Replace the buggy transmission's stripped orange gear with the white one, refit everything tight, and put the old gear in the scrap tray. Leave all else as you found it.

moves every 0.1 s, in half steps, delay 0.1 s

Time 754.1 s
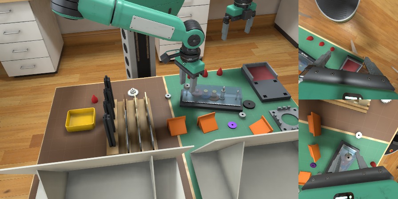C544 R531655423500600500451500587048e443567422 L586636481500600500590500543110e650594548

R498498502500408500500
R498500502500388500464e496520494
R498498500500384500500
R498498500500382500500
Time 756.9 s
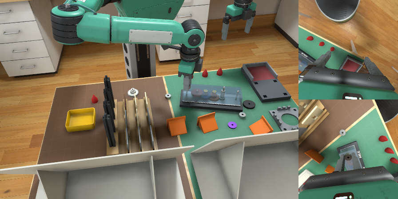C544 R530654423500600500533500594023e438585418 L586637481500600500590500543110e650594548

hold
R498498500500508500525
R498498500500520500500
R498500502500552500500
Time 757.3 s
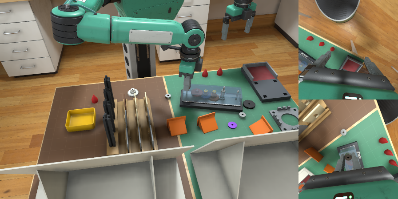C544 R530654423500600500532500595031e438585418 L586637481500600500590500543110e650594548

R500500504500586500500e508490502
R500498504500604500500
R498496502500608500500
R498498500500608500500
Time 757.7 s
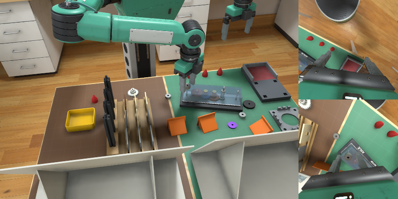C544 R531654423500600500575500566048e439583419 L586637481500600500590500543110e650595548

R498500500498608500500
R498498502498606500500e502494500
R498498502500608498500
R498498502500608498500e502488502
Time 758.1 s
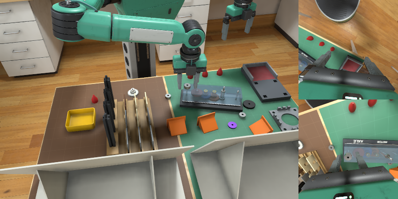C544 R531654423500600499600500494048e439582419 L586637481500600500590500543110e650594548

R498500502500608500500
R500496502500608500500
R498498500500608500500
R496498500500608500500e506488502
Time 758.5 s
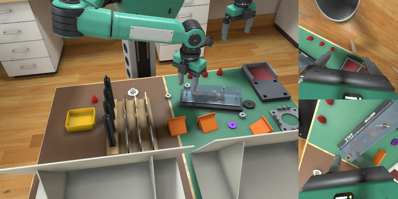C544 R531654424500600500567500426048e439580419 L586637481500600500590500543110e650595548

R498498500500608500500
R498498502498608500500
R498500502500608500500
R498498502500606498500
